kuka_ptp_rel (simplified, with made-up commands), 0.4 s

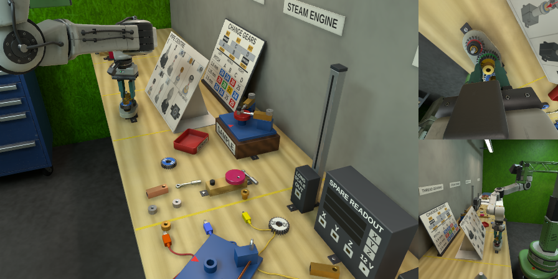R joints -32 79 -102 55 -93 74 -155, 604 538 82, 0 0 -100, 89 -46 0, 30. Torso joints 528. Base. Camera 477 -788 683, 29 79 -54, 94 -34 0

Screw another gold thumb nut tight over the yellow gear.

GRIP(12.3)
